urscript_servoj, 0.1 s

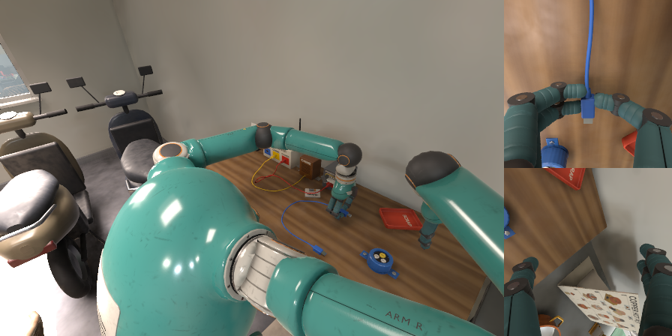R joints 61 111 -21 131 -100 77 -106, 469 -382 200, 59 -20 -78, 72 -30 62, 126, tips 0 -75 146, 12 74 147, -12 74 147. L joints 111 19 -73 75 88 -89 -101, 479 -113 33, 3 -2 -100, 100 -1 3, 8, tips 0 14 129, 12 -9 129, -12 -13 131. Torso joints 421. Base. Camera -81 -408 622, 48 69 -55, 78 -61 -8
servoj([1.0643, 1.9399, -0.3658, 2.2933, -1.7445, 1.3388, -1.8427]) # right
rq_move(0) # right
set_thumb([0.000, -0.075, 0.146]) # right
set_index([0.012, 0.074, 0.147]) # right
set_middle([-0.012, 0.074, 0.147]) # right
servoj([1.9404, 0.3251, -1.2795, 1.3170, 1.5276, -1.5590, -1.7549]) # left
rq_move(239) # left
set_thumb([0.000, 0.014, 0.129]) # left
set_index([0.012, -0.009, 0.129]) # left
set_middle([-0.012, -0.013, 0.131]) # left
set_torso([0.421])
set_base([0.000, 0.000, 0.0000])

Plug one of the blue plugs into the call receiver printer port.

servoj([1.0633, 1.9356, -0.3662, 2.2933, -1.7476, 1.3418, -1.8420]) # right
servoj([1.9602, 0.4787, -1.2478, 1.6003, 1.5047, -1.5739, -1.5405]) # left
rq_move(255) # left
set_thumb([0.000, 0.000, 0.120]) # left
set_index([0.012, 0.000, 0.124]) # left
set_middle([-0.012, 0.001, 0.123]) # left
set_base([0.000, 0.000, 0.0001])
